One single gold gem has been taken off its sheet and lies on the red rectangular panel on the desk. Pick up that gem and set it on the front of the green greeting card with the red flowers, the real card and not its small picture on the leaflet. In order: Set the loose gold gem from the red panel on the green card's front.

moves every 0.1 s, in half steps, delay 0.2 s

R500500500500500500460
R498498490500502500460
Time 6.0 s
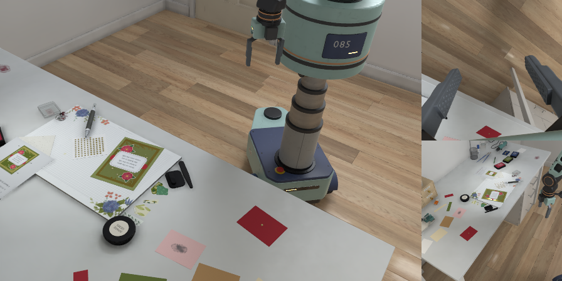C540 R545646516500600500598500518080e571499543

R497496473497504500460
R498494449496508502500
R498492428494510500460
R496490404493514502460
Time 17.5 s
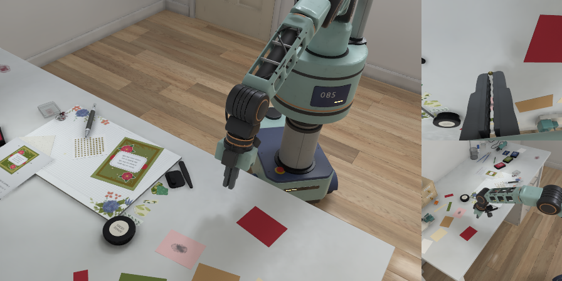C540 R515682419486596476586500450004e574592507

R389500591500522500500
R389500591500522500500
R392498591500522500500
R392498591500522500500
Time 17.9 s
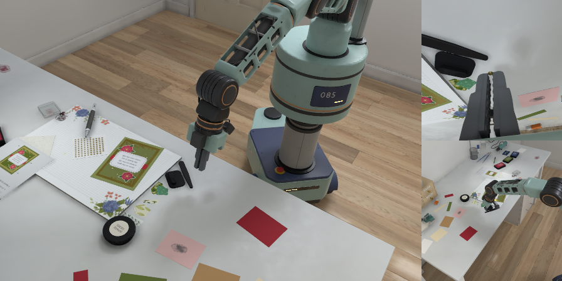C540 R497682434483596478579500439004e566589513

R392500591500522500500
R394504590500522500500
R399510587500520500500
R411516576500514500500
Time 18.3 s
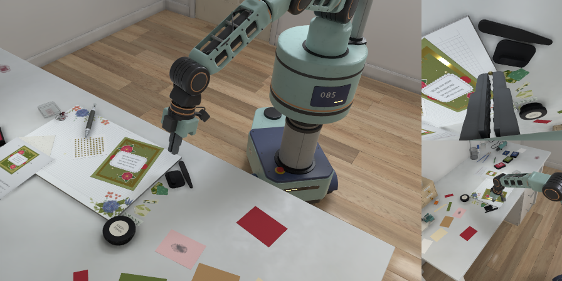C540 R479682449480596480571500430004e557589519

R426518563
R448520545
R465518530
R481512515
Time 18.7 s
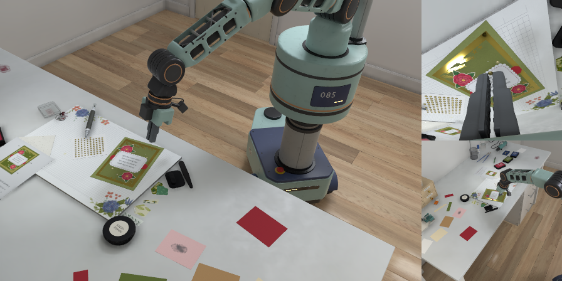C540 R463684462479596482564500423004e548594525

hold
hold
hold
hold
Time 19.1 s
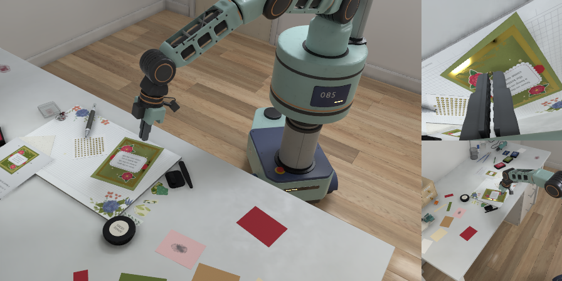C540 R458686466479596482564500423004e545597527

hold
R497508497
R493516493
R488530489500502500500
R488534489
R491536492
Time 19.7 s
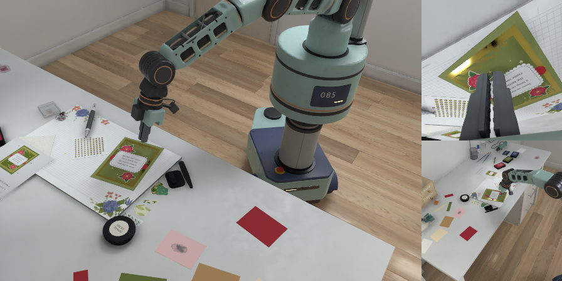C540 R458688465479596482564500423004e544598526

R493530496
R494522497
R497516500
hold
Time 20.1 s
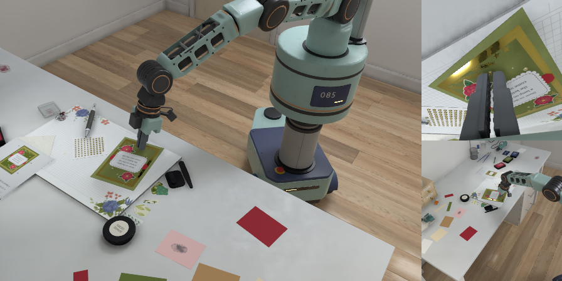C540 R456694463479596482563500423004e542605526

R500502500
hold
hold
R500502500500500500506
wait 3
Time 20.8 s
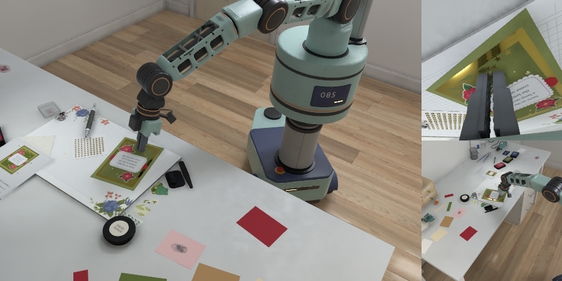C540 R456695463478596482563500423004e542607526

R500506503
R500496503
R503486503
R507466507
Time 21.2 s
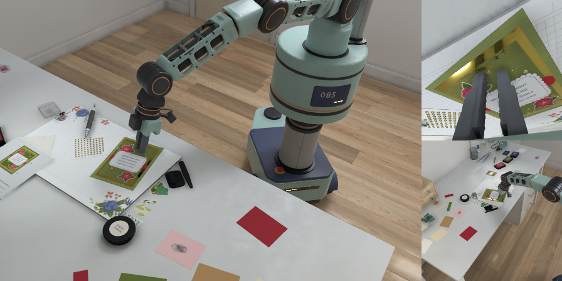C540 R456694463478596482564500423012e542607526

R510444509500500500540
R519424515500500500540
R525412520500500500540
R531408523500500500540
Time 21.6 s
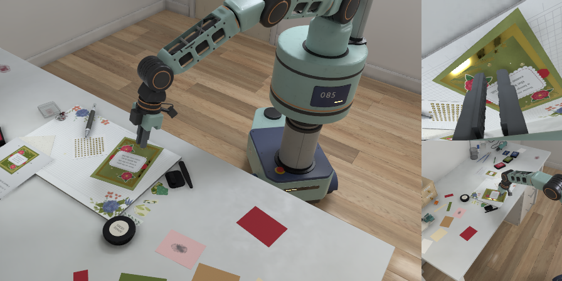C540 R457689464478596482563500423012e543602526

R531412525501500501540e540410510
R528428523501500501540e536428508
R522444520500500500529e529444507
R516466512
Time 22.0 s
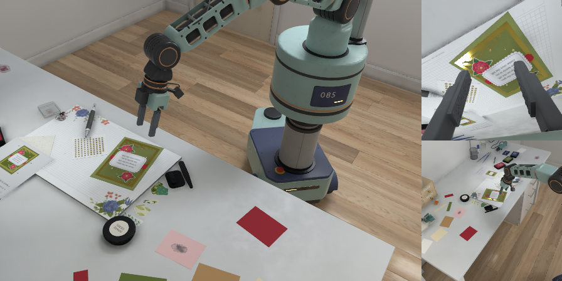C540 R462674468478596482563500423052e548587528

hold
hold
hold
hold
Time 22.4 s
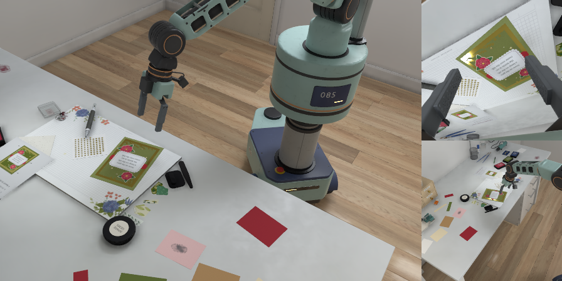C540 R464669470478596481563500423080e552579529

hold
hold
hold
hold
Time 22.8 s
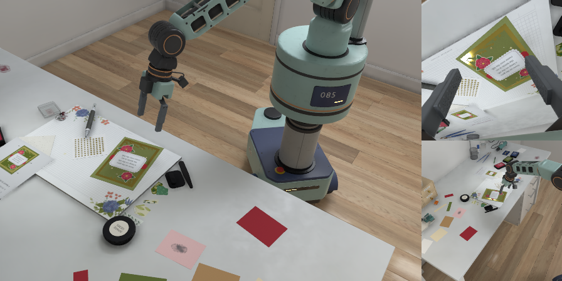C540 R464669470478596482563500423080e552579529

hold
hold
hold
hold
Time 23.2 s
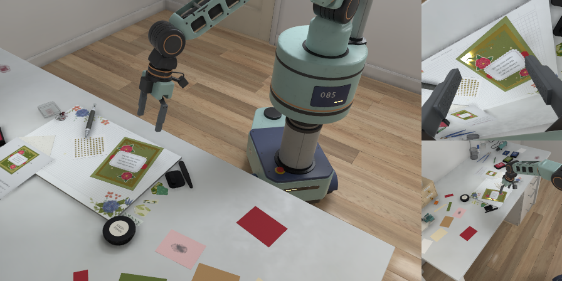C540 R464669470478596482563500423080e552579529

done
